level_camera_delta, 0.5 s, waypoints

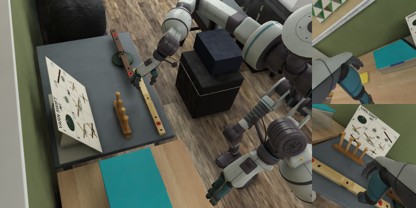R 28 1133 1022, 0 100 1, -94 1 -33, 53, tips 21 21 153, 34 94 155, 9 94 154. L 298 865 365, 0 100 0, 82 0 57, 119, tips 22 14 152, 30 -130 154, 6 -130 154. Base. Camera 1210, 6 78 62, 100 -8 0

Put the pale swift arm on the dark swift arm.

R503556495499499501500t500500500i500500500m500500500 L500500501
